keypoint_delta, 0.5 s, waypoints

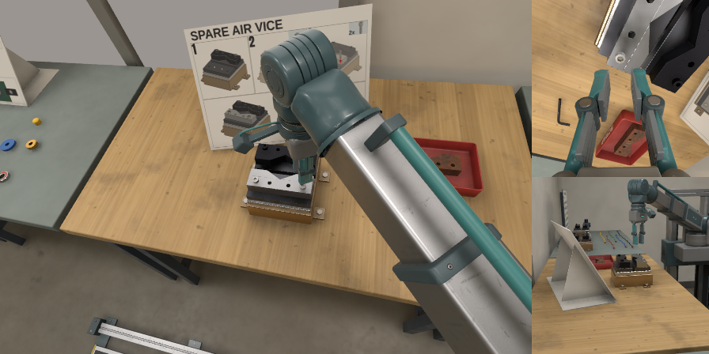R 10 467 300, 0 100 0, -26 0 97, 21. Base. Camera 638, -11 84 52, 99 12 0

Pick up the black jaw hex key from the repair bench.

R500499500500500500500500500 B486500500
